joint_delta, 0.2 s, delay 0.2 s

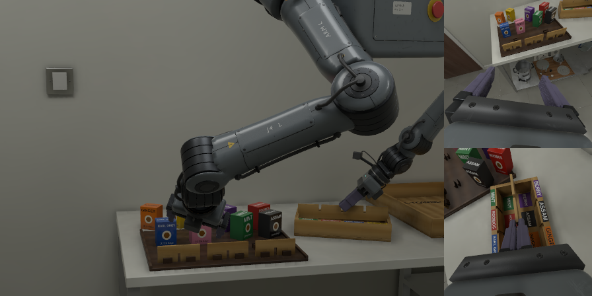R joints 26 60 -83 82 0 10 -132, 415 -314 84, 48 52 -71, 74 -68 0, 5. L joints -54 -2 47 111 -66 8 155, 146 357 199, 74 -37 -56, -59 -75 -30, 94. Torso joints 656. Base. Camera -947 981 568, 84 -52 -17, -53 -85 1

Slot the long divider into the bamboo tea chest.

R496488500480505513499495 B500500500
